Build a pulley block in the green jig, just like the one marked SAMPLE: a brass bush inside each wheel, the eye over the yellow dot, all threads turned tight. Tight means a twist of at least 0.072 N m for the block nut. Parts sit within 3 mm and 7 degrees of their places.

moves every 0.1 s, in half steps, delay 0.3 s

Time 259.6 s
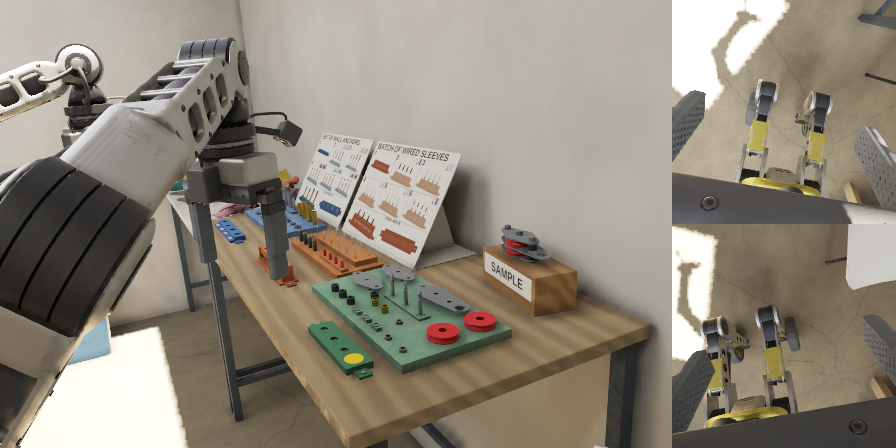C516 R469554390500600500579500438110e459524323 L406546451500600500579500439110e344518426

hold
R500496500 L500496500
R500488500e500488500 L500488500e500488500
R500478500e500476500 L500478500e498476501
R500466500e502464499 L500468500e498464501
R500458500e500458500 L500458500e502460499
R500448500e497454503 L500448500e506458499
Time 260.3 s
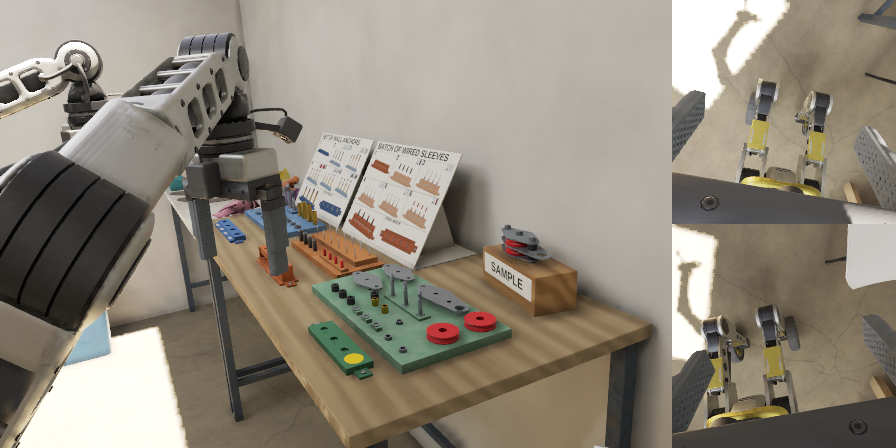C516 R469552390500600500579500438110e458523323 L406544451500600500579500439110e345518426

R500450500e497456503 L500448500e506460499
R500456500e498458501 L500456500e502460499
R500460500e500460500 L500460500e500460500
R500458500e500460500 L500458500e500460500
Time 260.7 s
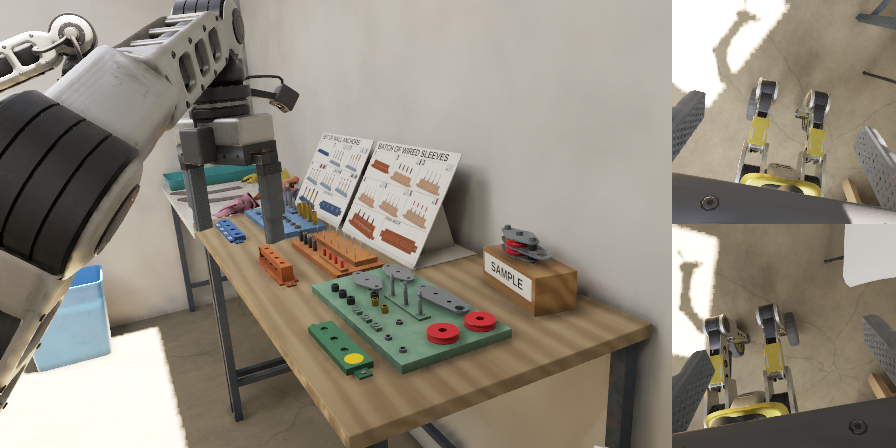C516 R469542390500600500579500438110e458515323 L406534451500600500579500439110e345509425

R500460500e500460500 L500460500e500458500
R500460500e500458500 L500460500e500458500
R500460500e502460499 L500462500e498458501
R500458500e500460500 L500460500e500458500
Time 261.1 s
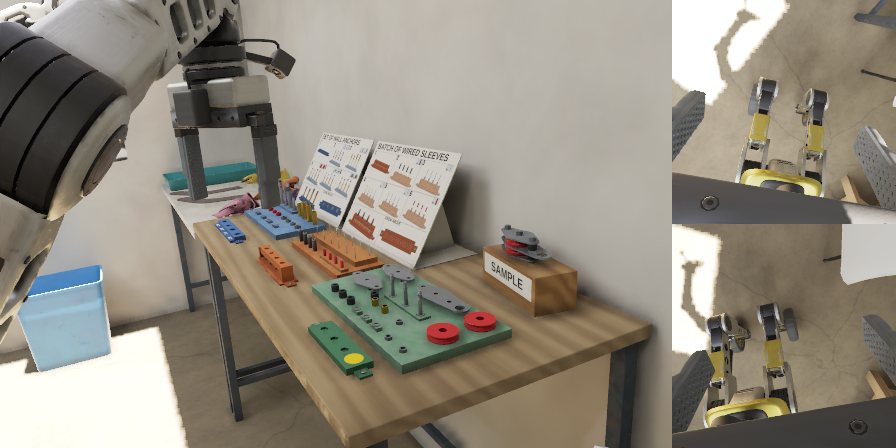C516 R469533390500600500579500438110e458506323 L406525451500600500579500439110e345501425

R500460500e500458500 L500458500e500460500
R500458500e500458500 L500456500e502458499
R500460500e500458500 L500460500e500458500
R500462500e502460499 L500462500e498458501
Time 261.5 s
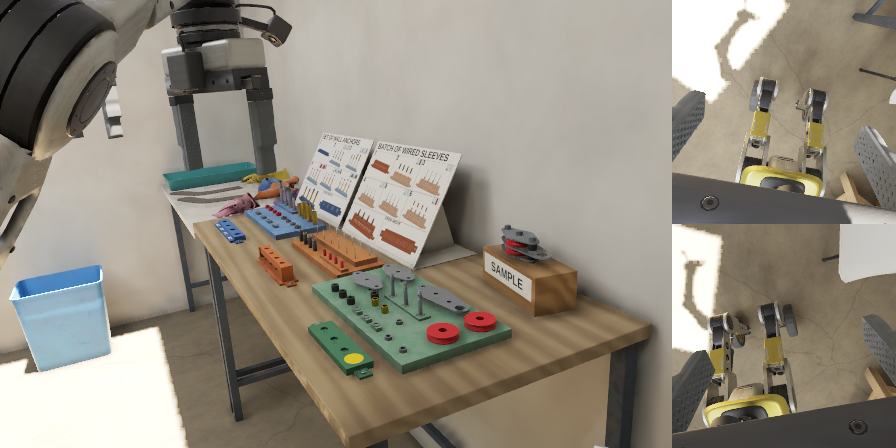C516 R469526390500600500579500438110e458497323 L406518451500600500579500439110e345492425

R500460500e500458500 L500458500e500458500
R500458500e500458500 L500458500e500458500
R500458500e500458500 L500460500e500458500
R500462500e502460499 L500464500e498458501
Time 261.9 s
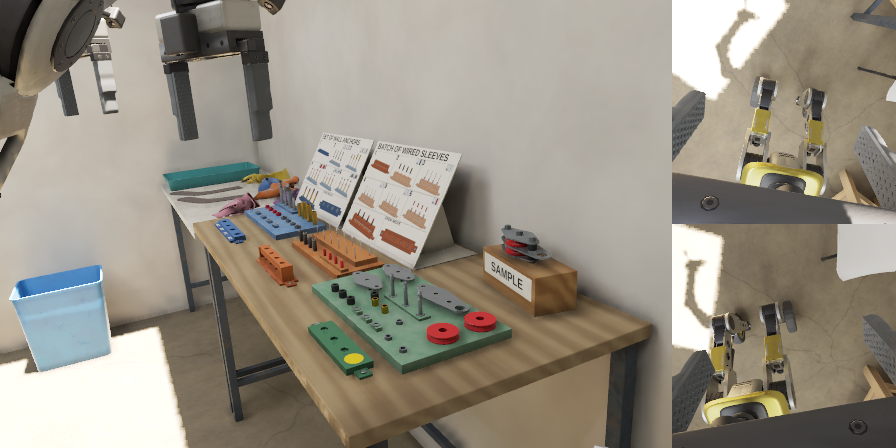C516 R469517390500600500579500438110e458488323 L406509451500600500579500439110e345483425

R500470500e505462496 L500470500e494458501
R500482500e503474497 L500480500e495470503
Le498488501
hold
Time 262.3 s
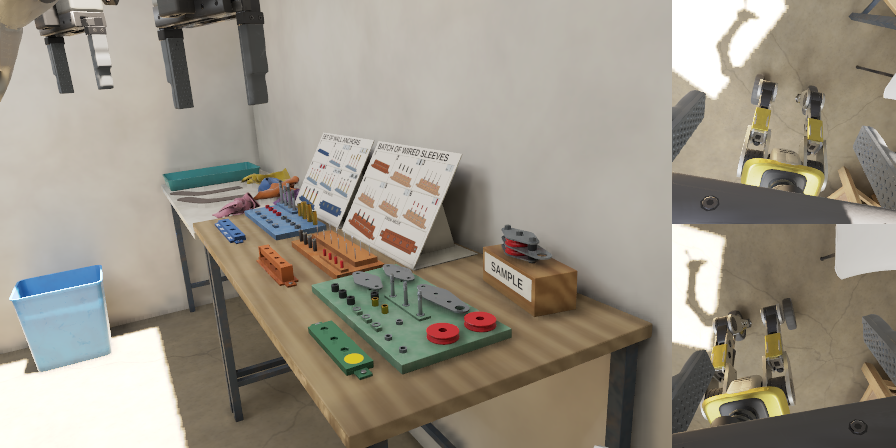C516 R469508390500600500579500438110e458479323 L406500451500600500579500439110e345474425

hold
hold
hold
B501500499
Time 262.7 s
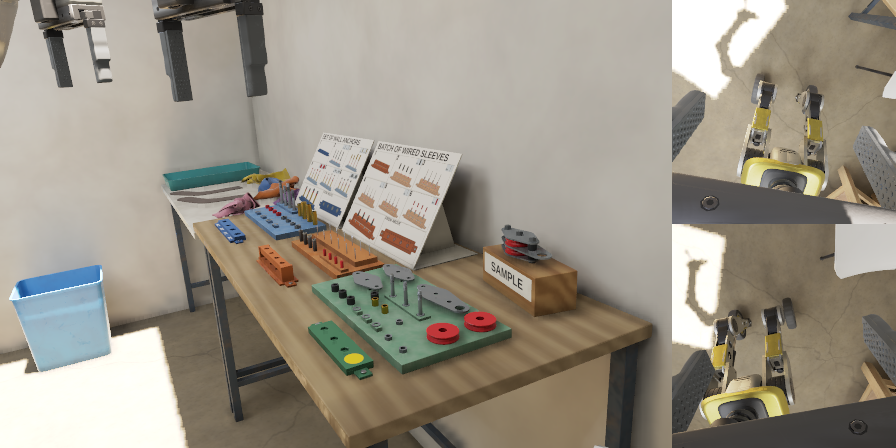C516 R469506390500600500579500438110e459476323 L406498451500600500579500439110e344470426

B504500493
B511500482
B519499469
R504500500 L505502502 B527499458
B533499448
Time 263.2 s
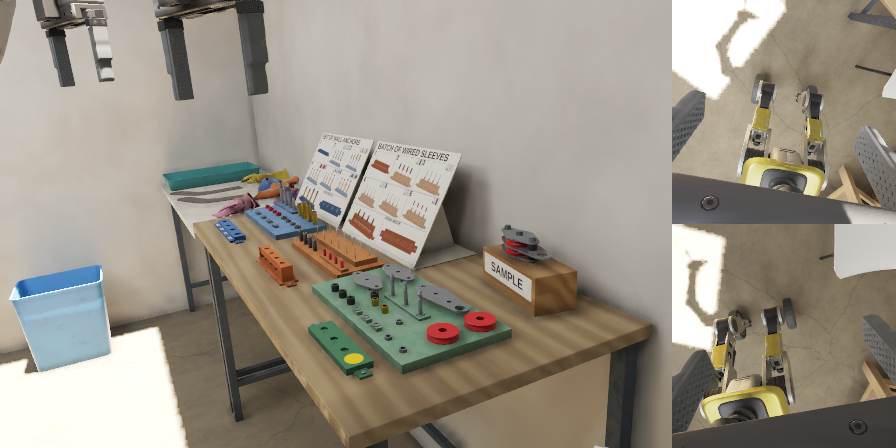C516 R470506389500600500578500438110e459476322 L407498451500600500578500438110e345470426

R502500499 B538498439
L502500499 B542497432
B545497426
B548497423
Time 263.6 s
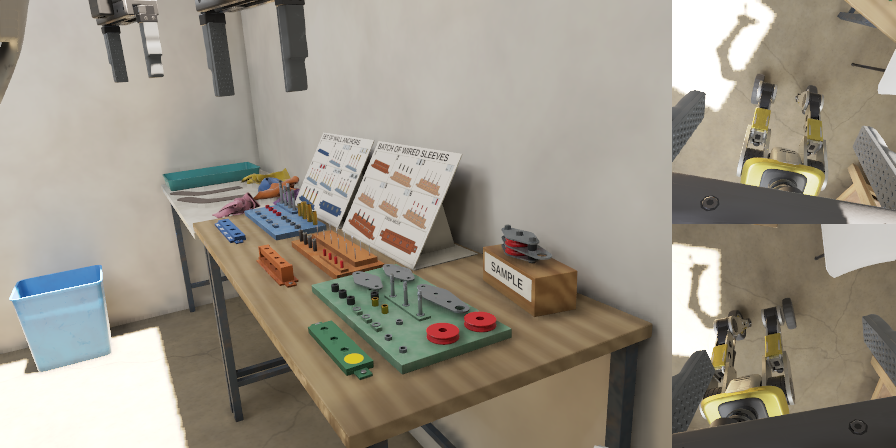C516 R483506383500600500569500427110e462476319 L430498453500600500569500428110e362470435

B549496422
B548496422
R501500497 B546497425
B543497430
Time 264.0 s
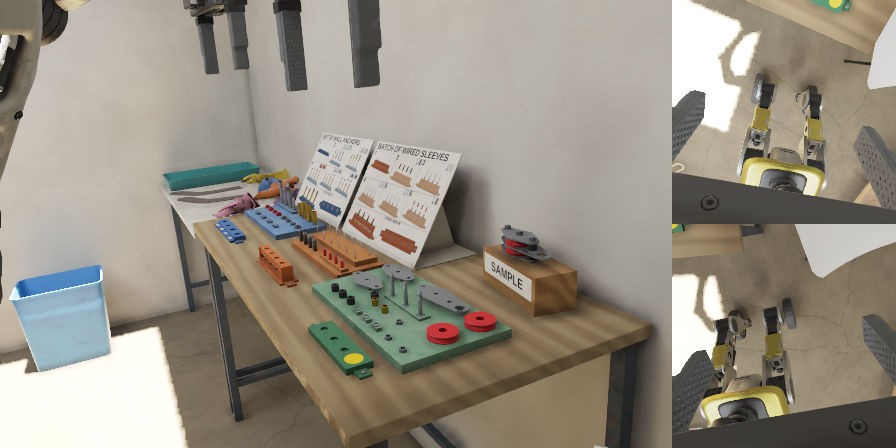C516 R501506369500600500551500414110e466476311 L465498449500600500551500414110e394470447

B539498437
B534498444
B528499454
B521499465
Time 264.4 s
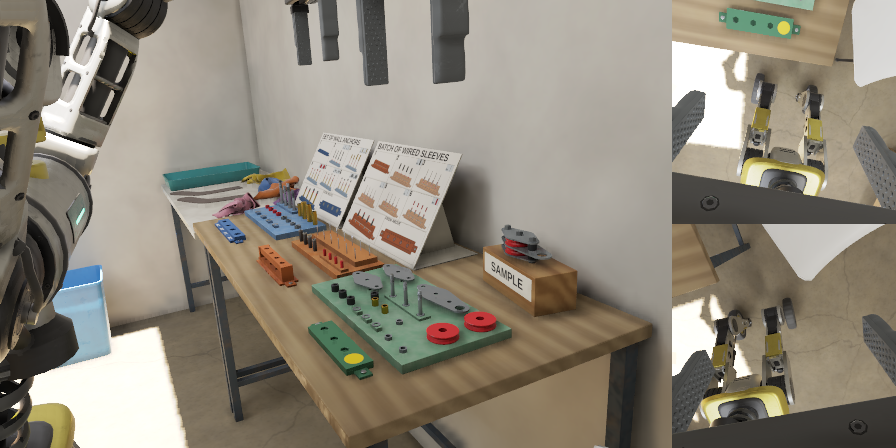C516 R516506352500600500531500405110e470476303 L498498438500600500531500405110e429470451

L496498502 B514500477
R497498503 B506500490
hold
hold
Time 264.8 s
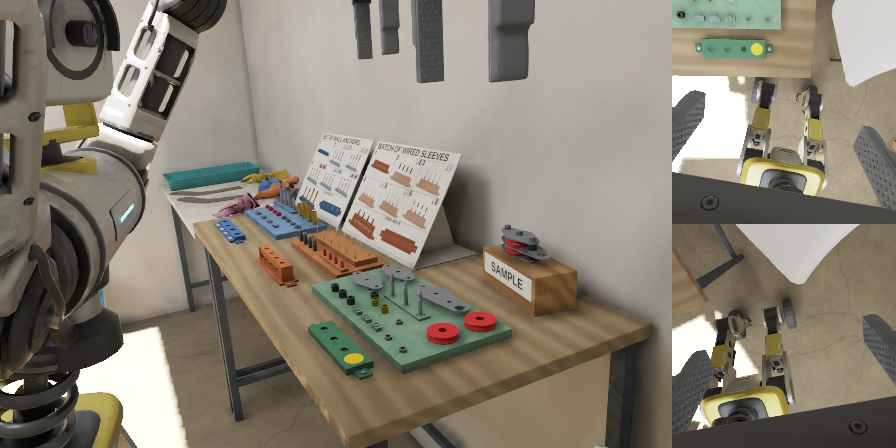C516 R522506341500600500520500402110e470476297 L515498429500600500520500402110e451470449

R500500500 L498500501
hold
hold
hold
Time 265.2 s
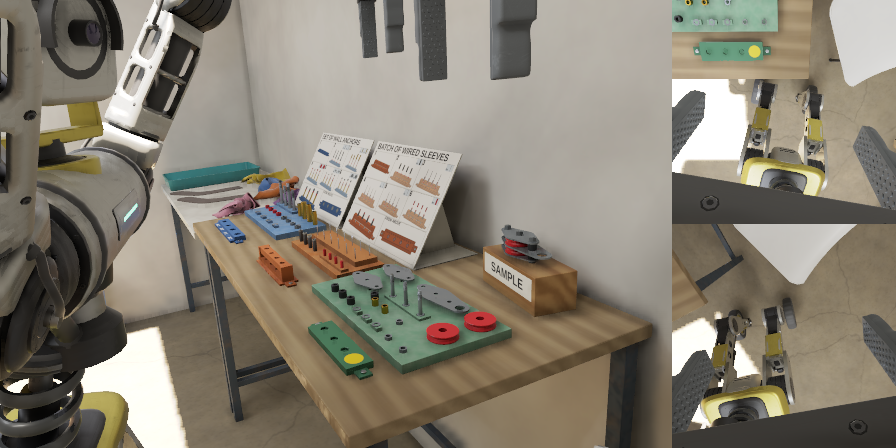C516 R523506340500600500518500402110e470476297 L516498428500600500518500402110e453470449

L502516508500492500500
L503536516500482500500e499508536
L507562530500470500500e502518561
L509582540500460500460e505526573
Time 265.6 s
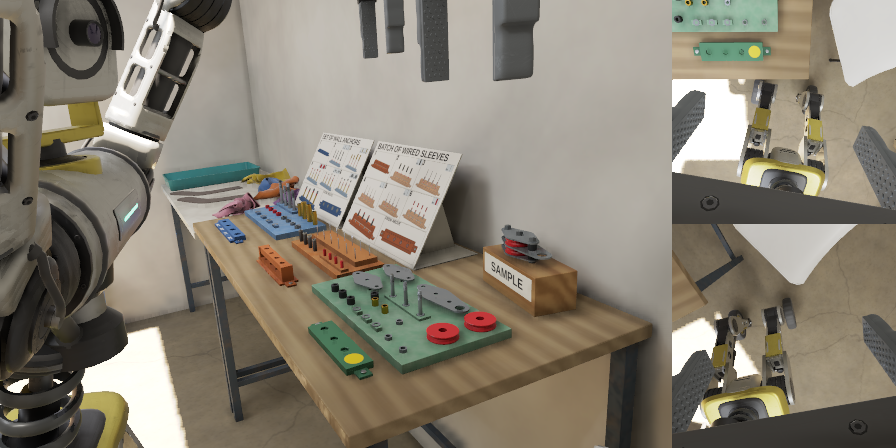C516 R523506340500600500518500402110e470476297 L517498428500600500519500402110e453470449

L510594546500454500460e506532574
L510596546500454500460e506538570
L509596544500454500460e507540563
L509596544500454500474e511546561
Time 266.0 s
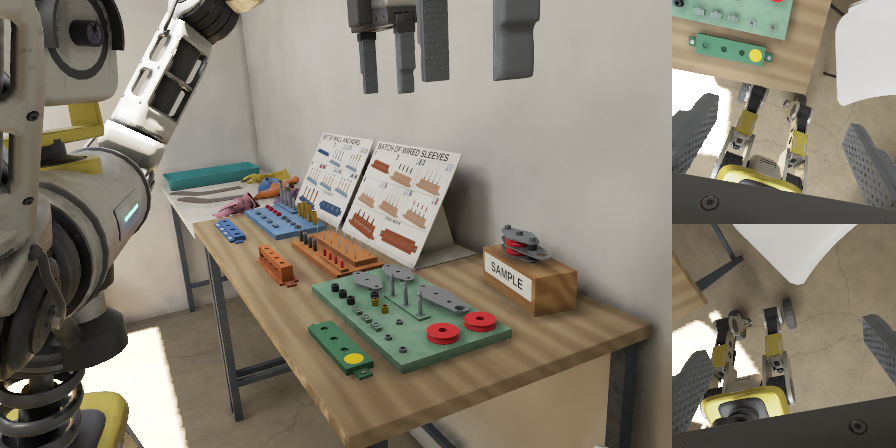C516 R523506340500600500518500402110e470476297 L518510433500600500538500408092e454474460

L510596546500456500500e512552560
L510596546500456500500e512556554
L510596546500456500500e508554547
L510598546500456500500e508554542
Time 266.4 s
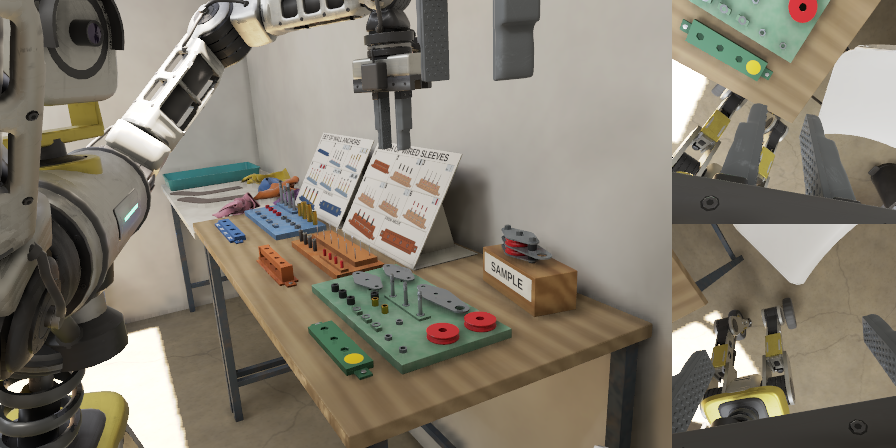C516 R523506340500600500518500402110e470476297 L520531443500600500567500426026e456482474

L510598546500456500500e506552537
L509598544500454500500e507554534
L509596544500454500500e505554531
L509596544502454499500e507552525
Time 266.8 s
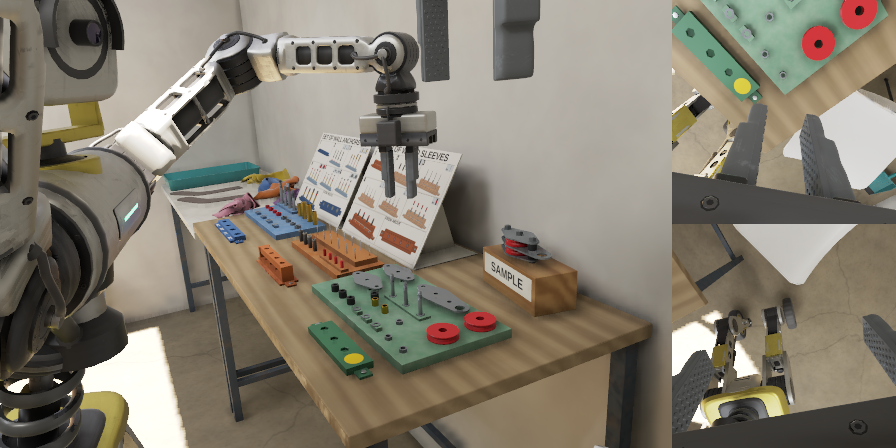C516 R523506340500600500518500402110e470476297 L523552453500600500587500451026e459494485

L510596546502452499500e506558523
L510596546500450500500
L509596544500446500500e507554515
L508590542501444497500e506552513
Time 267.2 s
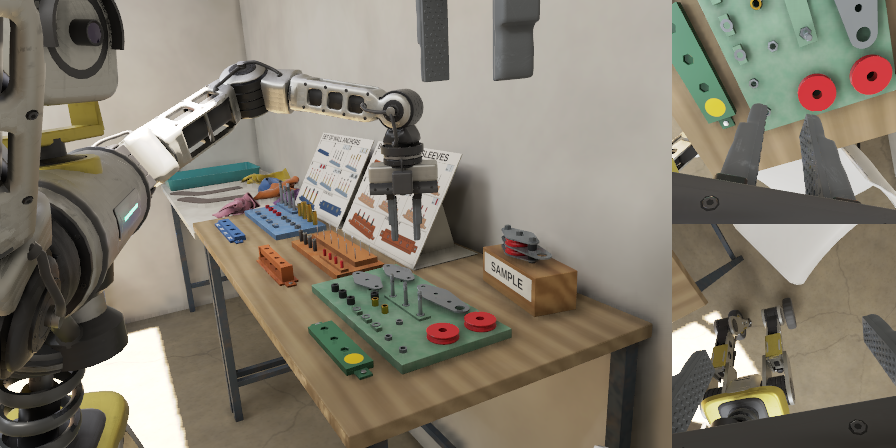C516 R523506340500600500518500402110e470476297 L526575463500600500599500488026e461506491

L506570532501450497500e504540509
L503546521500460500500
L502526510500478500500
L501516502
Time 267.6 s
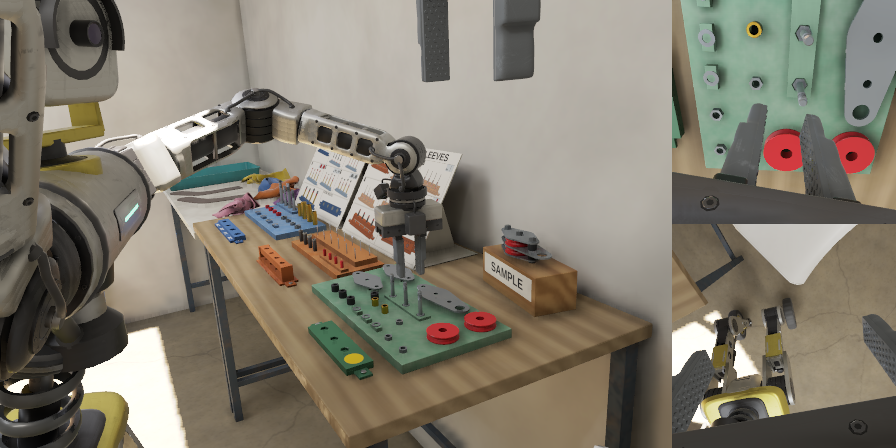C516 R523506340500600500518500402110e470476297 L528593471500600500597500523026e463518494

L500508500
L500502500500500500500
L500500500
hold
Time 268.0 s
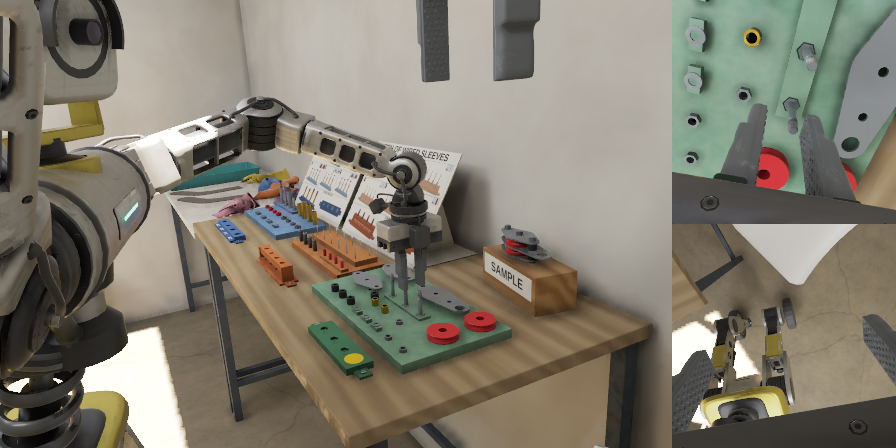C516 R523506340500600500518500402110e470476297 L528601474500600500591500541026e464521495

L502498499
L505490497
L511482495
L516486492
L519494493
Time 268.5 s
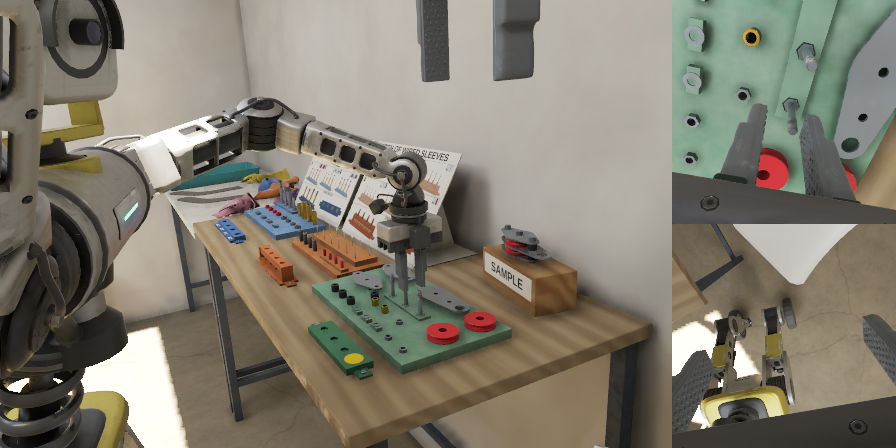C516 R523506340500600500518500402110e470476297 L528601474500600500591500541026e464521495

L512504497
L504510498
L500508500
hold
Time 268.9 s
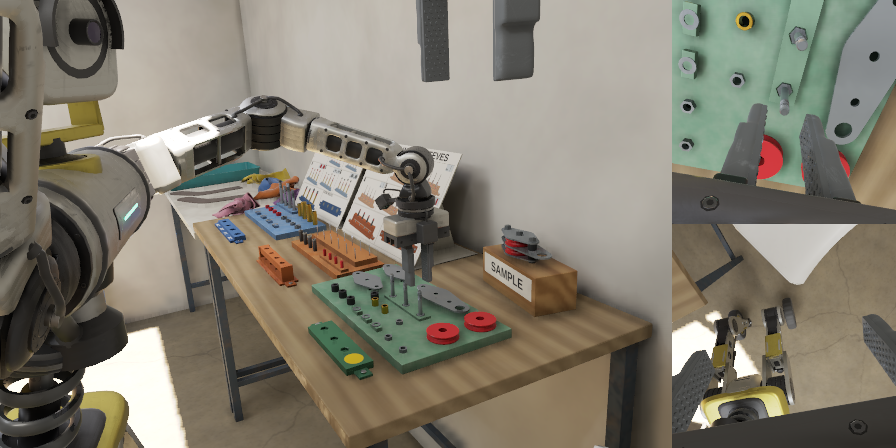C516 R523506340500600500518500402110e470476297 L531598473500600500591500541026e466521493

hold
hold
L498514501
L498528501502502499500
L498534501
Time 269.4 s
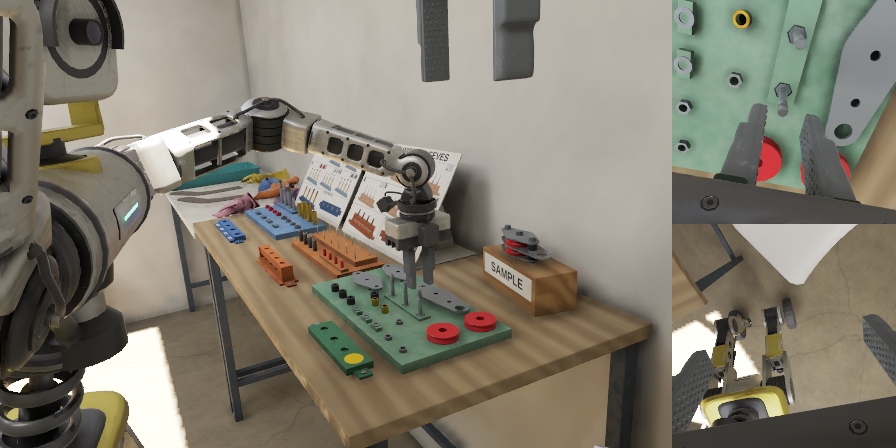C516 R523506340500600500518500402110e470476297 L532599473500600500591500541026e466522492

L499532498
L500522500
L500512500
hold
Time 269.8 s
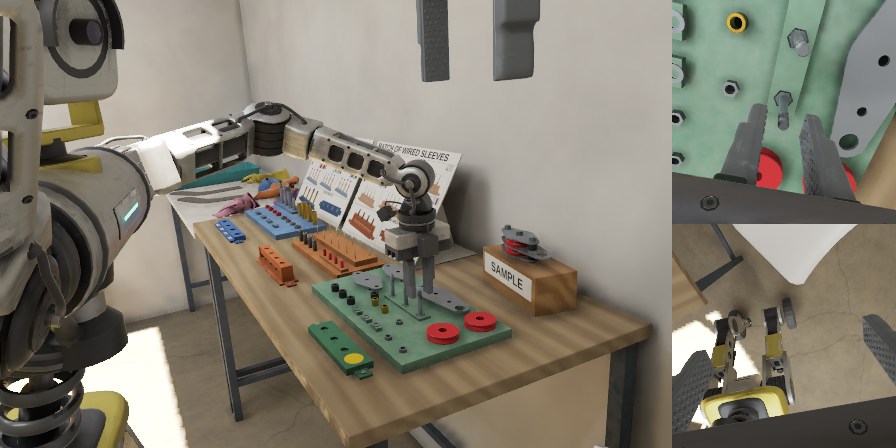C516 R523506340500600500518500402110e470476297 L532605473500600501592500540026e467524492

hold
L500500500500500500474
hold
hold
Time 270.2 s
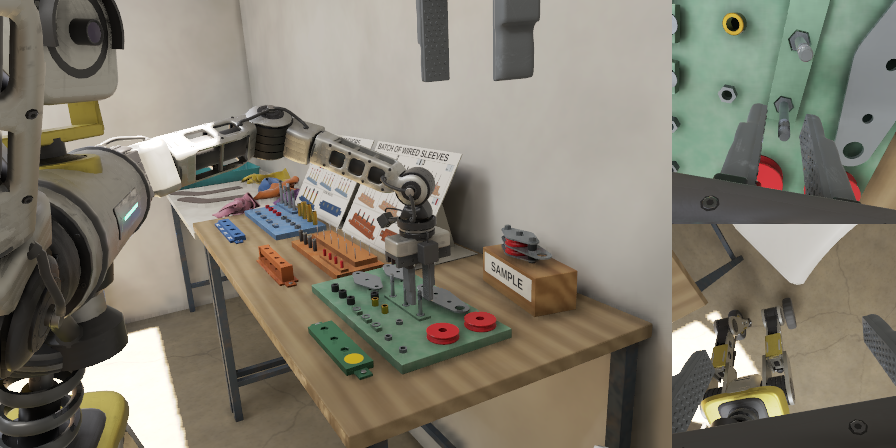C516 R523506340500600500518500402110e470476297 L532607473500600501592500540026e468525492

hold
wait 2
L498488501
L491476500
L465474496
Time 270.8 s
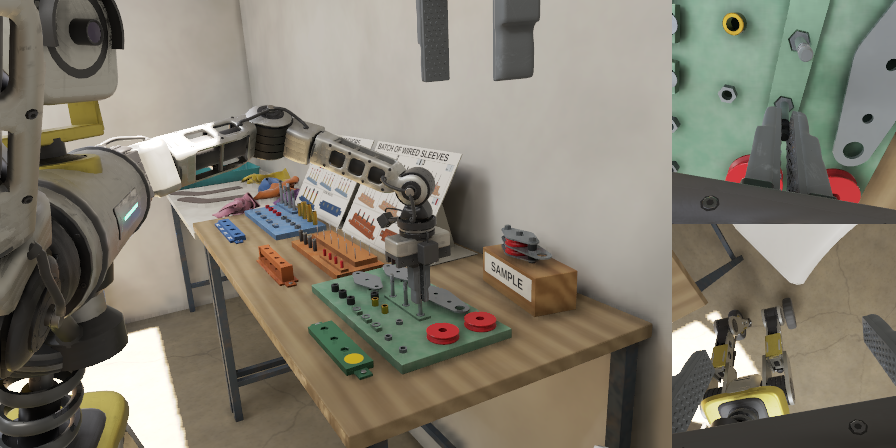C516 R523506340500600500518500402110e470476297 L532607473500600501592500540006e468525492

L436480494
L412486496e428494549
L402490497
L396494495
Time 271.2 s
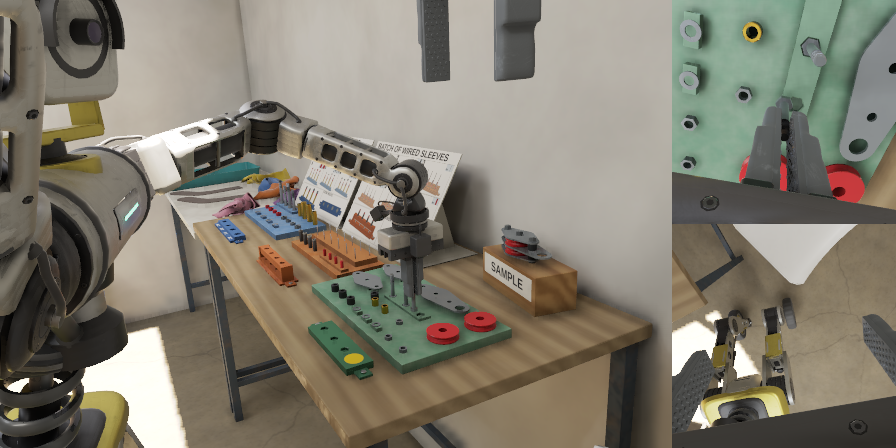C516 R523506340500600500518500402110e470476297 L529604473500600501592499540006e465523494

L396496493e413514540
L396502495e413526536
L405506495
L428508496
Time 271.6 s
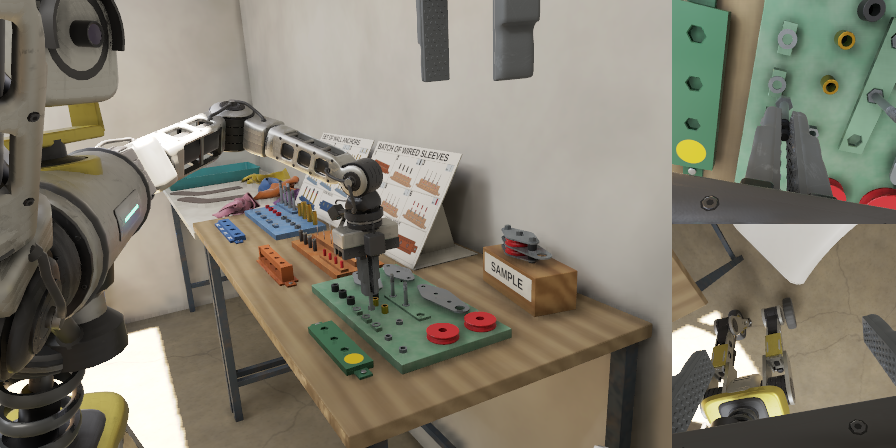C516 R523506340500600500518500402110e471476297 L506601472501600501592499540006e448522504

L453512498
L478514499
L491514500
hold
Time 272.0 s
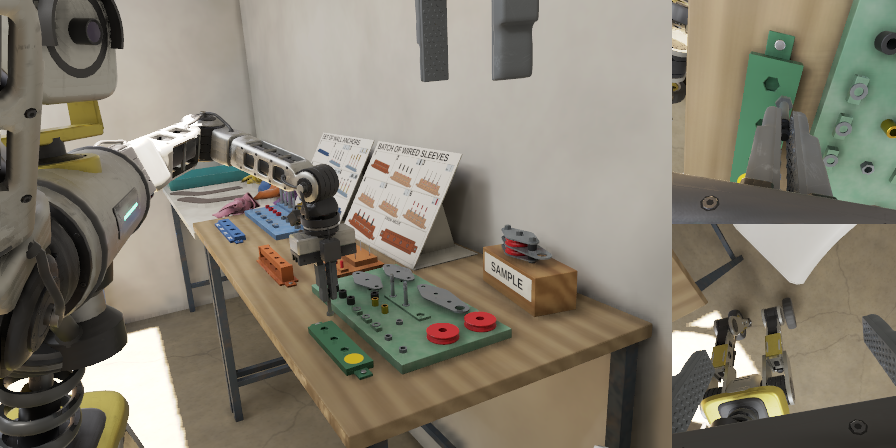C516 R523506340500600500518500402110e471476297 L488602471501600500592499540006e432527511

L500502500
hold
hold
L502504499500496500500
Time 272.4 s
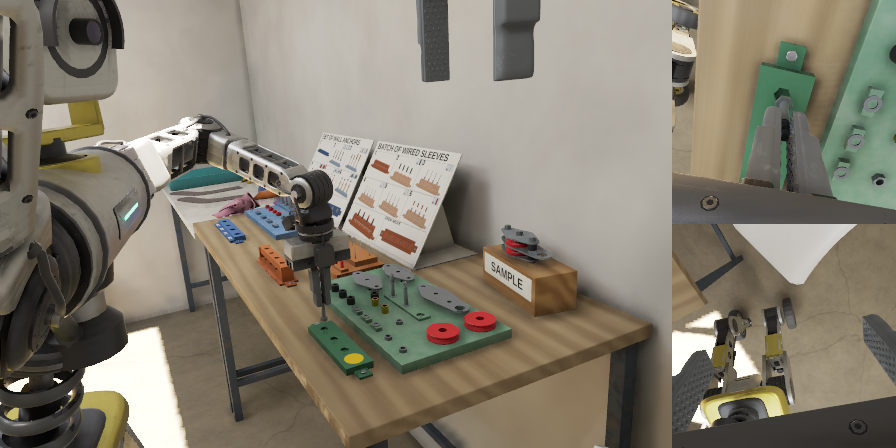C516 R523506340500600500518500402110e471476297 L486604471500600500592500540006e430528511

L500508500500492500500
L499514498
L499518498
L500514500
L501508502500498500500
L500506500
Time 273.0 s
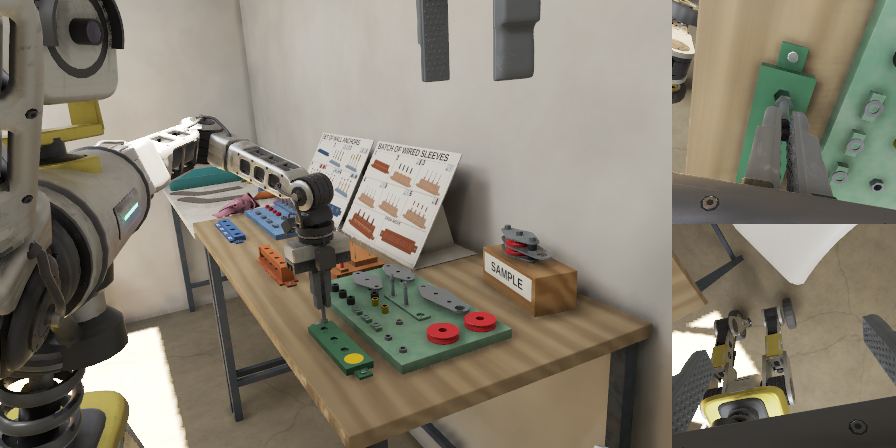C516 R523506340500600500518500402110e470476297 L486606471500600500590500543006e430529511

L500508500
L500508500
L500510500
hold
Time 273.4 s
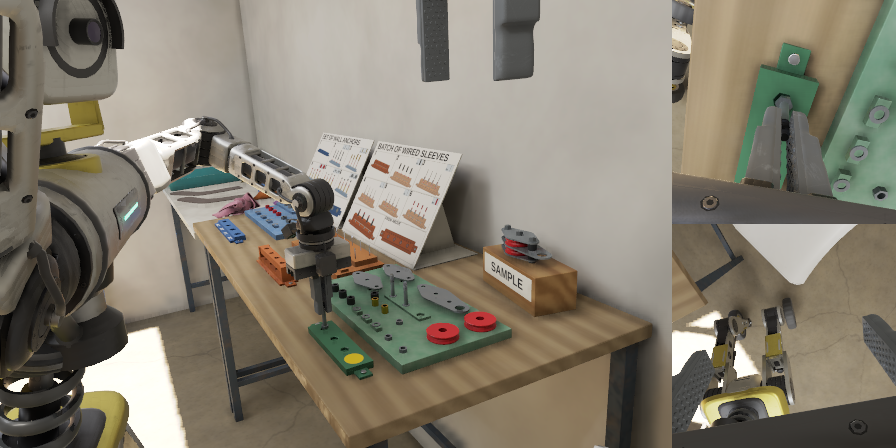C516 R523506340500600500518500402110e470476297 L486608471500600500590500544006e431529511

hold
L500506500
L500502500
L500496500
L500494500
L500494500
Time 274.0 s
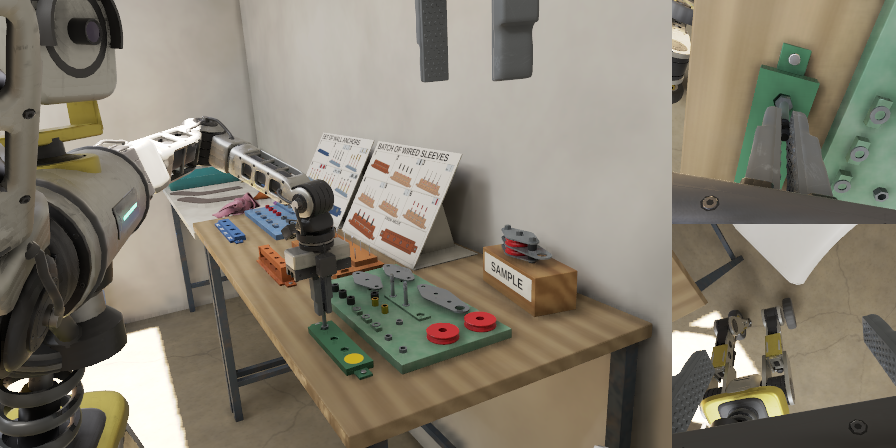C516 R523506340500600500518500402110e470476297 L486609471500600501590499544006e431529511

hold
hold
hold
L500500500500502500500
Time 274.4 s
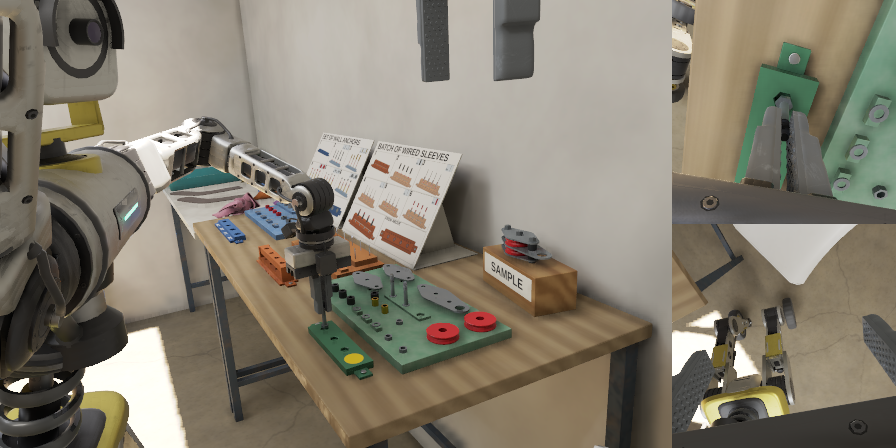C516 R523506340500600500518500402110e471476297 L486608471500600500590500544006e431529511

L498502501
L498506501500502500500
L500508500
L500508500
L500508500
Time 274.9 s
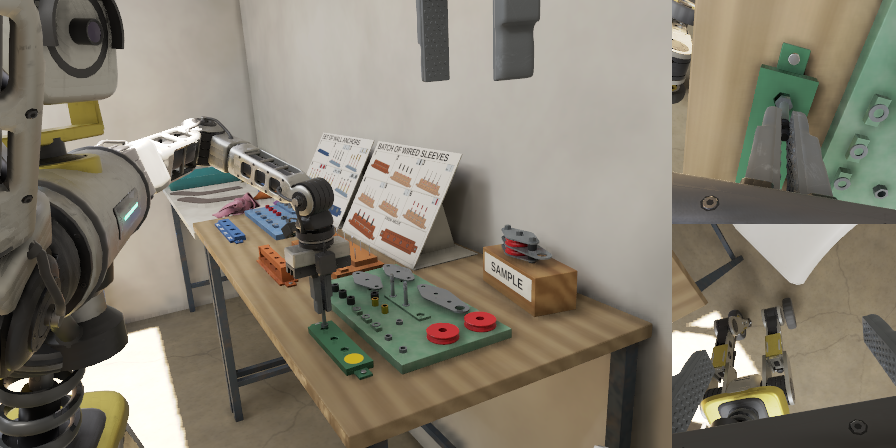C516 R523506340500600500518500402110e470476297 L486608471500600500590500543006e431529511

L500508500
hold
hold
L500500500500500500518
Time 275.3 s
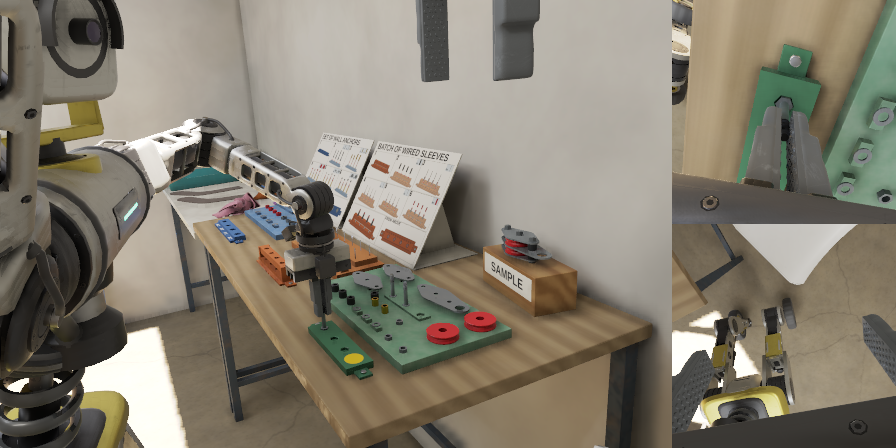C516 R523506340500600500518500402110e470476297 L486610471500600500590500543006e431530511

hold
hold
hold
hold
hold
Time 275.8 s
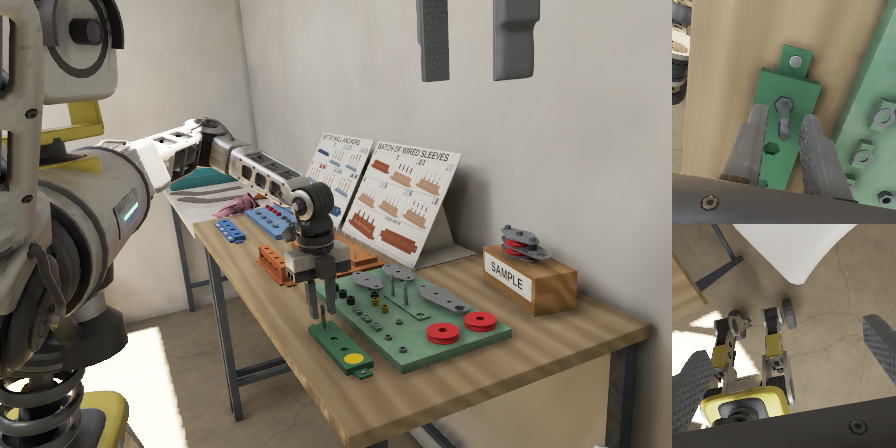C516 R523506340500600500518500402110e470476297 L486610471500600500590500543024e431530511

L500482500
L503464501
L515458504
L534464511
L563470522500502500500
L587476531
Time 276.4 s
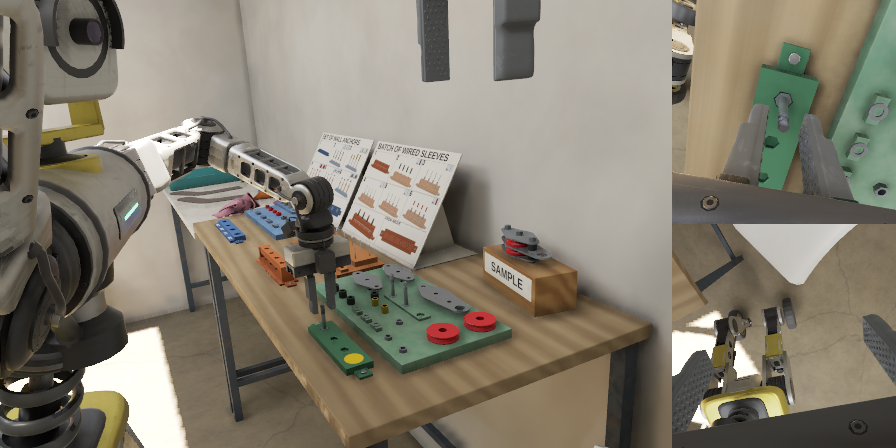C516 R523506340500600500518500402110e471476297 L486606471500600500590500543024e430529511

L597480534
L600486535e573484473
L603490536
L597494534499502498500
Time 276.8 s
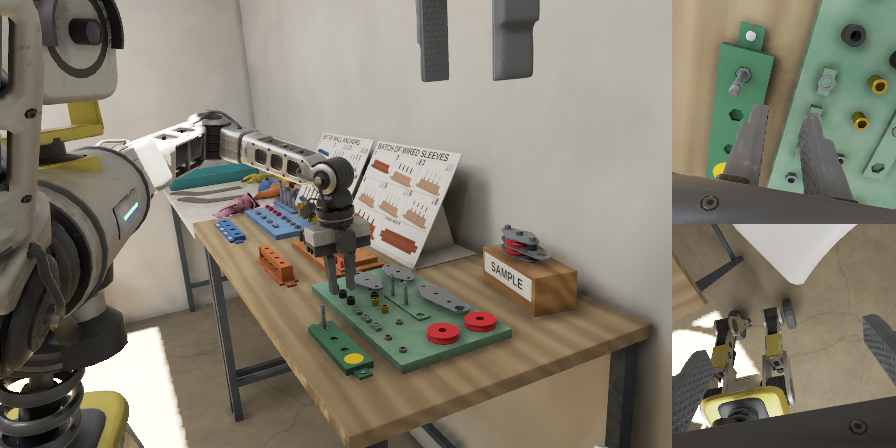C516 R523506340500600500518500402110e470476297 L498599475500600500591500542024e437526509

L573500526
L548508518
L524512509
L509512505502500499500
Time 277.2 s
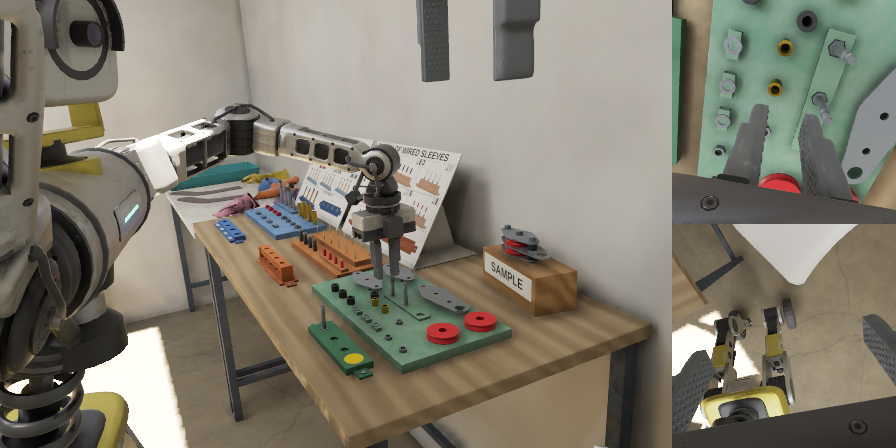C516 R523506340500600500518500402110e470476297 L520597482500600500591500541024e453524502

L501508502
hold
hold
hold
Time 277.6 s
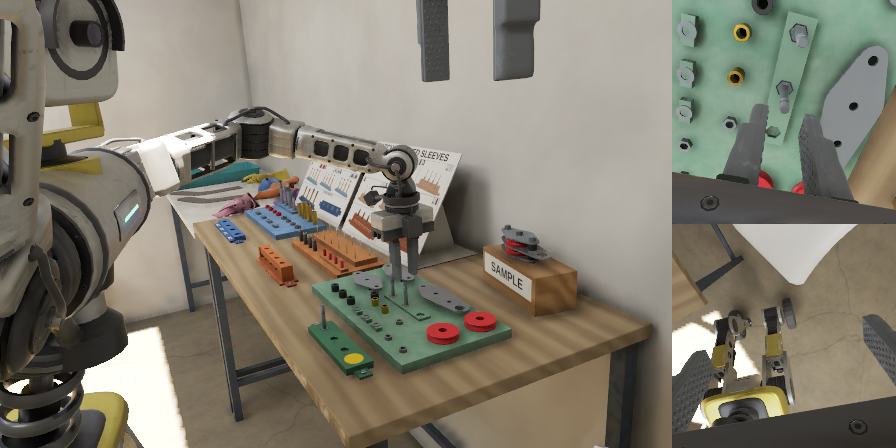C516 R523506340500600500518500402110e470476297 L527599484500600500591500541024e458526499

L500514500
L500528500
L498534501
L498532501
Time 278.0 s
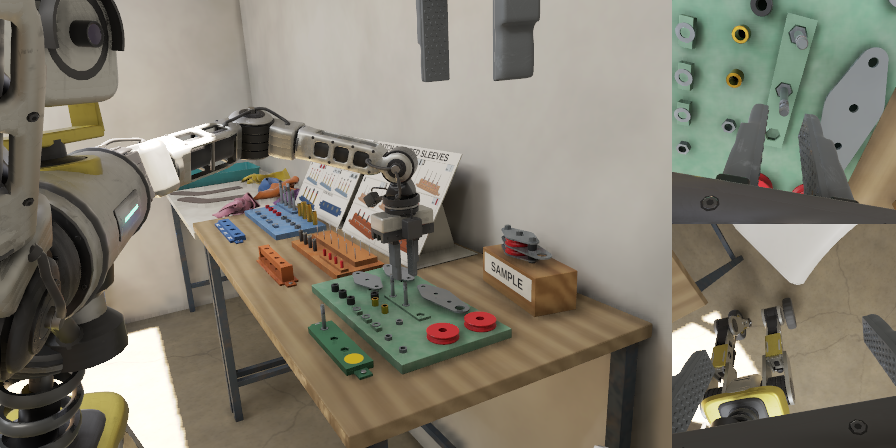C516 R523506340500600500518500402110e470476297 L527599484500600500591500541024e458526499

L500522500
L501512502
hold
hold
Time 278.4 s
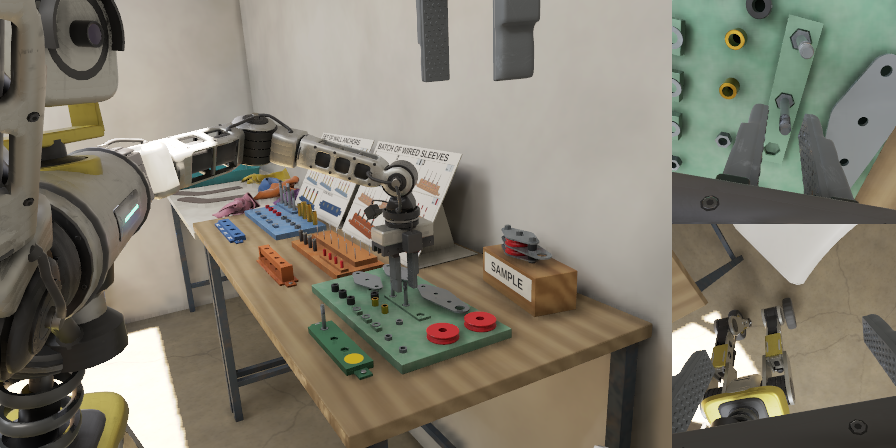C516 R523506340500600500518500402110e470476297 L526606485500600500591500541024e459529499

L500500500500500500476
hold
hold
hold
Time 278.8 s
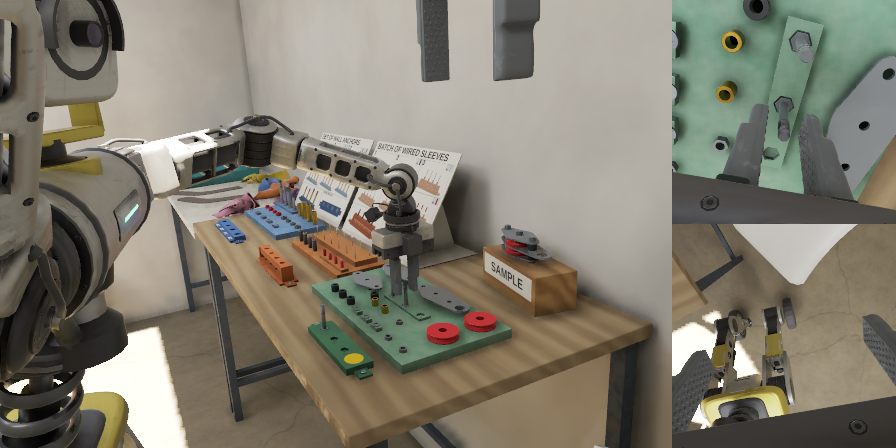C516 R523506340500600500518500402110e470476297 L526607485500600500591500541024e459530499

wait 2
L499486498
L495472494
L474466481
L452470467e463474519
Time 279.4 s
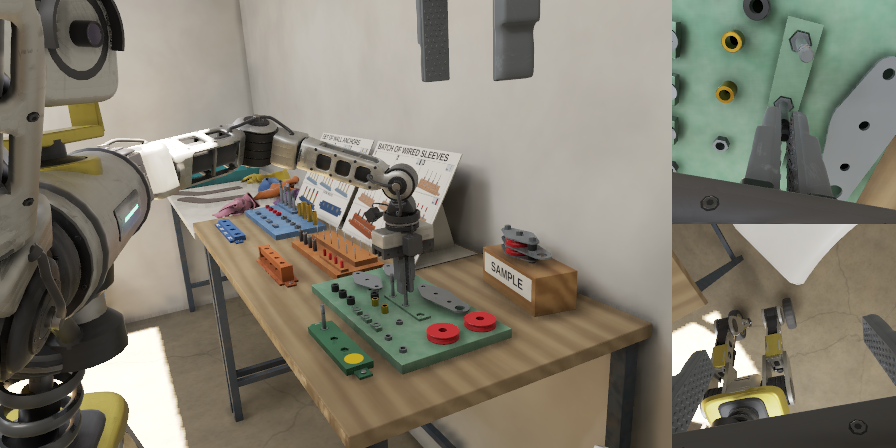C516 R523506340500600500518500402110e470476297 L526607485500600500591500541006e459530499

L433482454
L422492446
L418502441
L418506441
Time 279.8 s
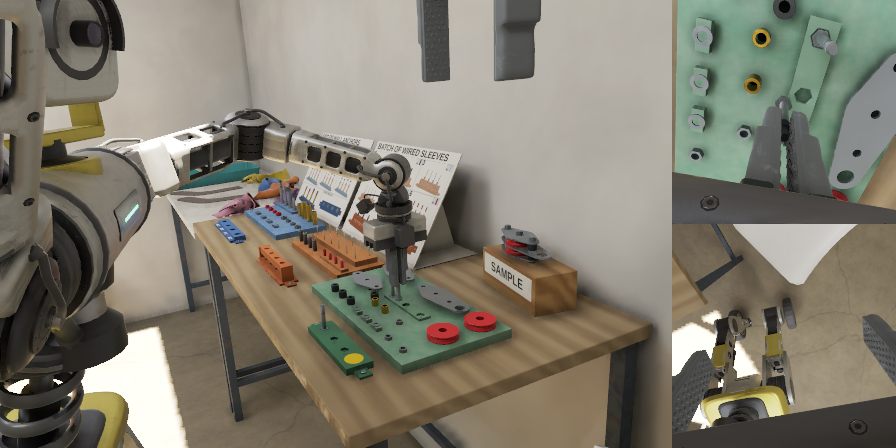C516 R523506340500600500518500402110e471476297 L521601481501600500591499541006e455526502

L419514443
L426518448
L445520462e486500504
L467520476e496500502
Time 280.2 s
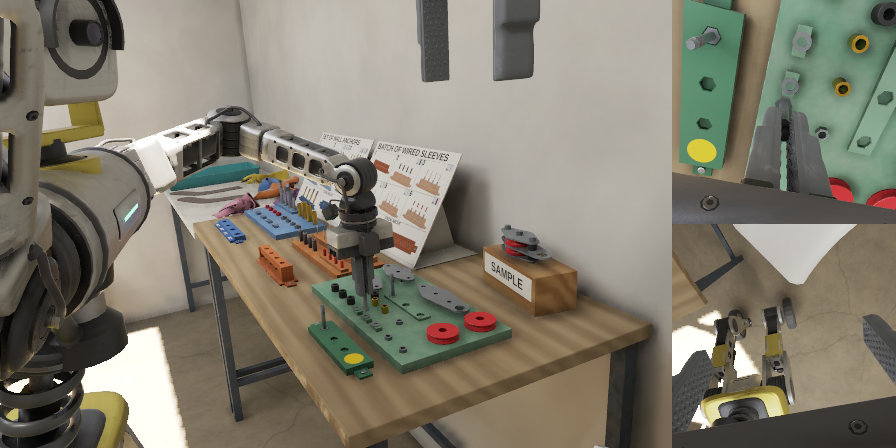C516 R523506340500600500518500402110e471476297 L504601469501600500591499541006e445525506

L484518490
L494514496
L500508500
hold
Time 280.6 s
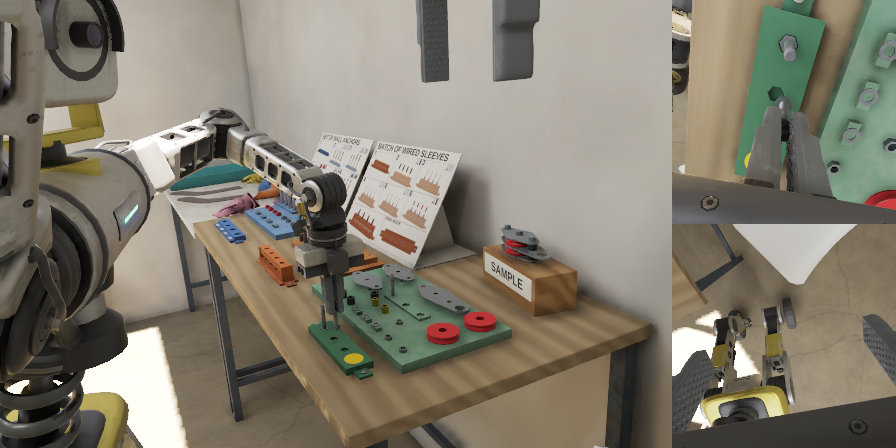C516 R523506340500600500518500402110e471476297 L492604462500600500591500541006e442526508

hold
hold
L500502500500498500500
L500504500
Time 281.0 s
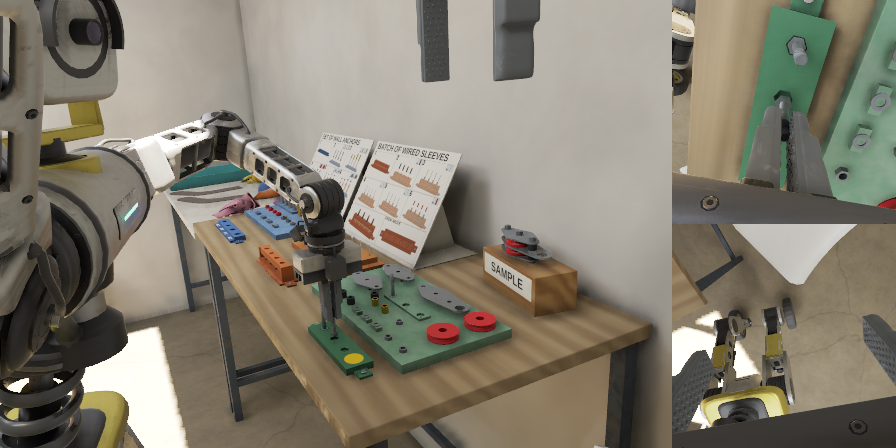C516 R523506340500600500518500402110e470476297 L491607461500600500591500541006e442527508

L498506501500498500500
L498506501
L500508500
L500508500
L500508500
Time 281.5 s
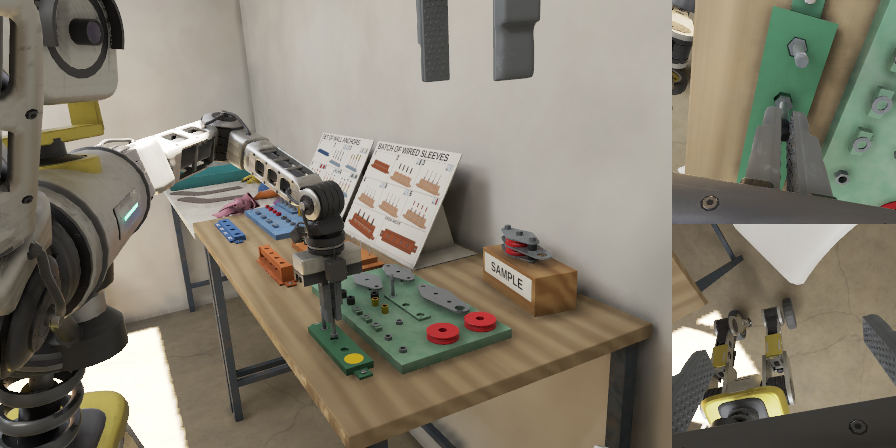C516 R523506340500600500518500402110e470476297 L490608461500600500591500542006e442527508

L500508500
hold
hold
hold
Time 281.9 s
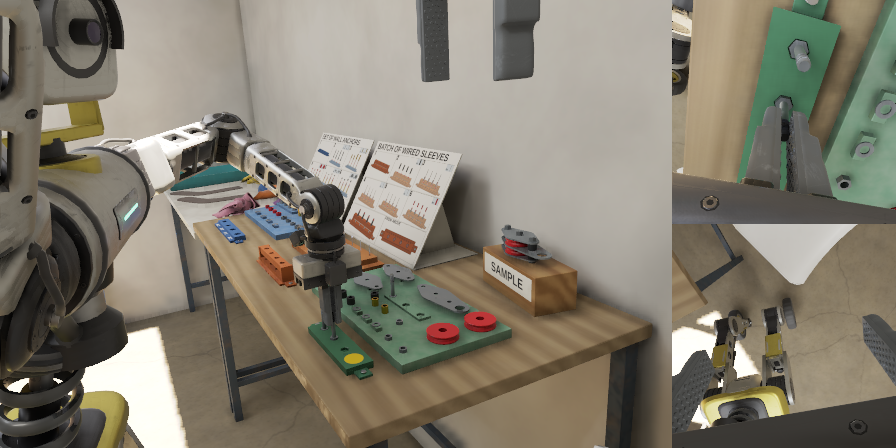C516 R523506340500600500518500402110e470476297 L490609461500600500591500542006e442528508

L502500499500500500518
hold
L500500500
hold
hold
